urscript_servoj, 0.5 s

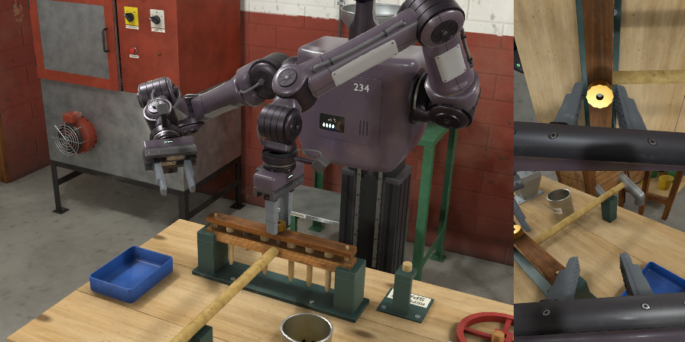R joints -2 60 19 126 -58 3 -108, 501 -219 1053, 63 64 -44, 71 -70 0, 48. L joints 139 1 -133 96 -44 45 -90, 472 1 1010, 0 0 -100, 100 -10 0, 37. Torso joints 688. Base. Camera 1561 558 1631, -81 -45 -38, -49 87 0
servoj([-0.0361, 1.0488, 0.3255, 2.1967, -1.0158, 0.0512, -1.8913]) # right
rq_move(144) # right
servoj([2.4254, 0.0176, -2.3176, 1.6837, -0.7620, 0.7771, -1.5791]) # left
rq_move(169) # left
set_torso([0.688])
set_base([0.000, 0.000, 0.0000])

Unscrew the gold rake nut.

servoj([-0.0371, 1.0483, 0.3256, 2.1967, -1.0155, 0.0509, -1.8927]) # right
servoj([2.4626, -0.0145, -2.3683, 1.6940, -0.6715, 0.7979, -2.5178]) # left
